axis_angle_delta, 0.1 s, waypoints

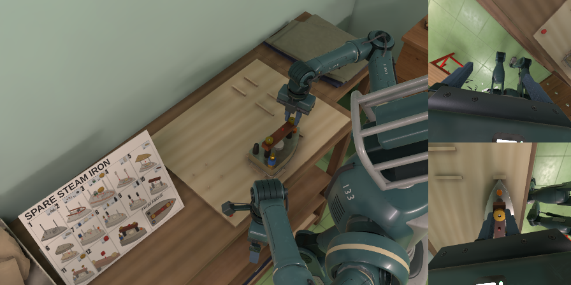R 311 -316 153, 0 -1 -100, -97 24 0, 23. L 299 186 265, 0 0 -100, 0 -100 0, 110. Base. Camera 245 739 1361, 18 -58 -79, -95 -30 0

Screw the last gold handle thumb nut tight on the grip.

right position: 0.1 0.0 0.0; rotation: 0.00 0.00 -1.00 10.8; gripper: 3.3
left position: 0.0 0.0 0.0
base: 0.0 0.0 0.0
